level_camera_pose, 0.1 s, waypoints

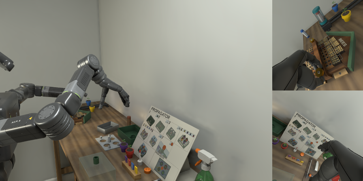R -107 330 1022, 0 100 0, 93 0 37, 96, tips 15 -12 123, 21 106 124, 4 106 125, -13 107 122, -28 104 102. L -502 629 1706, -1 100 0, 55 0 -83, 23, tips 16 -25 125, 24 -62 126, 7 -65 125, -10 -40 66, -21 -39 59. Base. Camera 713, 0 25 97, 100 1 0
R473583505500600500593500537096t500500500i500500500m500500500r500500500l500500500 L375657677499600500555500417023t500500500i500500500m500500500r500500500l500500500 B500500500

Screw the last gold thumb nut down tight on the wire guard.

R473583506500600500593500537096 L375657676500600499525500403007t500488497i500503499m500506499r500500498l500500499
